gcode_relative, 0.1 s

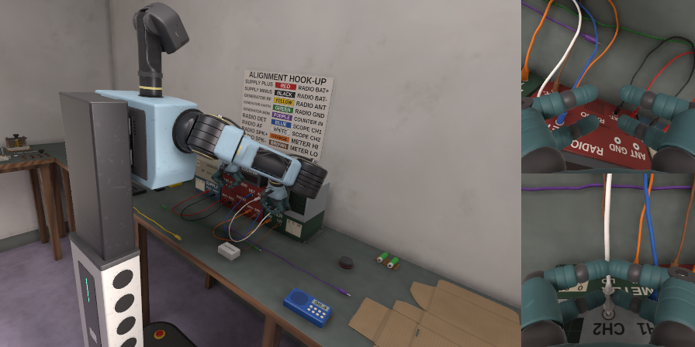R 456 -206 886, 4 0 -100, 0 100 0, 0, tips 19 -5 107, 19 6 107, -19 11 108, -19 -10 107. L 400 6 943, 0 0 -100, -42 91 0, 19, tips 19 18 109, 19 -17 109, -19 -17 109, -19 18 109. Base. Camera -402 -761 1403, 76 57 -32, 62 -78 10

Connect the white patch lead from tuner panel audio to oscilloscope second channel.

T1 G91 G1 X2.6 Y0.3 Z0.3
T2 G91 G1 X0.0 Y0.0 Z0.0 A0.0 B0.0 C0.0 S19.2
